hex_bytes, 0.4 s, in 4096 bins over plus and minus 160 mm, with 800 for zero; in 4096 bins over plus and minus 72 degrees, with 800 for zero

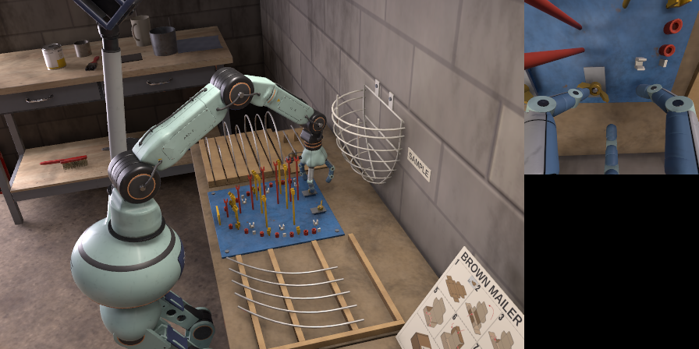R 119 1026 1583, 3 100 4, 31 -5 95, 77, tips 0 -44 146, 42 24 147, -42 24 146. Base. Camera 1871, -4 53 85, 100 7 0

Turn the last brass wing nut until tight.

8087F68038038088016988007DB7FD800800800800800800800800800
